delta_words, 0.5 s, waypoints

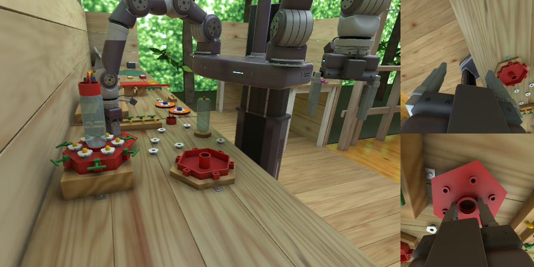R -322 361 848, 0 100 1, -68 0 73, 48. L 312 139 518, 0 100 -1, -98 0 21, 94. Base. Camera 405, 1 37 93, 100 -4 0

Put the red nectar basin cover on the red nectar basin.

R right 28 up 142 near 13 tipaway 0 close 10 L right 0 B500500500
